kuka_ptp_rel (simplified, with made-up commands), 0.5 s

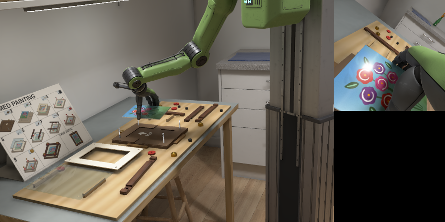R joints 4 31 78 -115 133, 303 -481 135, -8 -9 -99, -81 -58 11, 96, tips 16 -22 118, 20 114 120, 4 115 121, -13 114 118. Torso joints 917. Base. Camera 1059 976 648, -49 -82 -30, -85 53 -7

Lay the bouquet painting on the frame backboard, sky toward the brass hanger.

PTP_REL {A1 -0.26, A2 0.09, A3 0.21, A4 0.01, A5 0.07}
SET_thumb({thumb_x -1.2, thumb_y 0.0, thumb_z 0.0})
SET_index({index_x 0.9, index_y 1.1, index_z -0.3})
SET_base({forward 0.0, left 0.0, turn_left -0.22})
